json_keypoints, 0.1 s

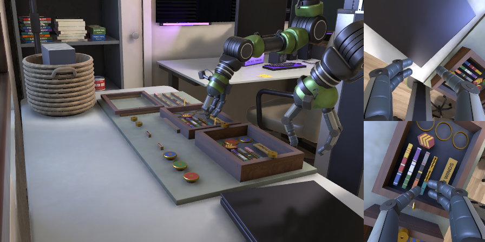R 367 -350 819, -10 -31 -95, -99 -5 13, 12, tips 0 -15 146, 12 14 147, -12 14 147. L 564 66 889, -1 0 -100, 8 -100 0, 47, tips 0 32 145, 12 -32 147, -12 -32 147. Base. Camera 1313 333 1196, -72 -61 -33, -66 75 2
{"right": {"points": [379.6, -313.5, 932.6, 383.3, -349.4, 817.0, 351.1, -351.1, 821.1], "thumb": [0.0, -15.1, 145.5], "index": [11.5, 14.5, 146.7], "middle": [-11.5, 14.3, 147.1]}, "left": {"points": [564.5, 66.1, 1008.9, 566.7, 32.9, 888.9, 561.1, 99.3, 888.9], "thumb": [0.0, 32.3, 145.1], "index": [11.5, -31.5, 146.6], "middle": [-11.5, -31.5, 146.6]}, "base": [0.0, 0.0, 0.000]}

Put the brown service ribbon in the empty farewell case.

{"right": {"points": [363.4, -344.7, 950.8, 362.5, -388.2, 837.8, 330.1, -389.9, 843.5], "thumb": [0.0, -14.8, 145.1], "index": [11.5, 14.3, 146.1], "middle": [-11.5, 14.2, 147.1]}, "left": {"points": [564.4, 65.9, 1009.0, 566.6, 32.6, 888.9, 561.0, 99.4, 889.0], "thumb": [0.0, 32.6, 145.2], "index": [11.5, -31.6, 147.3], "middle": [-11.5, -31.6, 147.3]}}
